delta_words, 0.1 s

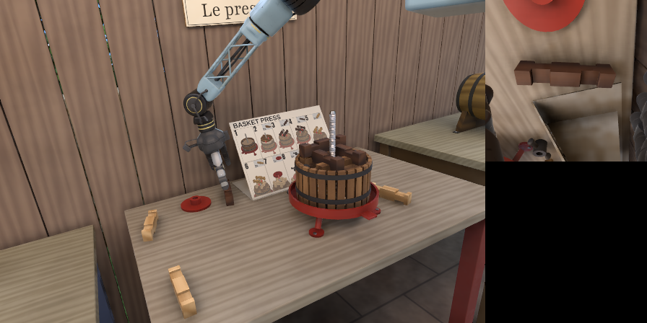R -115 430 1063, 18 98 5, -14 -2 99, 152, tips 0 -101 171, 30 99 173, 0 99 173, -30 99 173. Camera 525, -3 34 94, 100 9 0

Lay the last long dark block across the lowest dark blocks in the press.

R right 6 down 18 away 2 cw 1t500500500i500500500m500500500r500500500
